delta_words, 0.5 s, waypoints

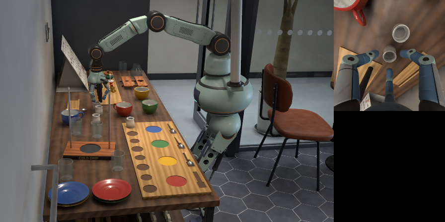R -336 758 2046, 1 100 1, -98 2 -21, 55, tips 0 -35 146, 30 18 146, -31 18 146. Base. Camera 834, 2 37 93, 100 -5 0

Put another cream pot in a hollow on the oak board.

R left 3 down 4 away 2 tipaway 0 open 1t500500500i500500500m500500500 B500500500
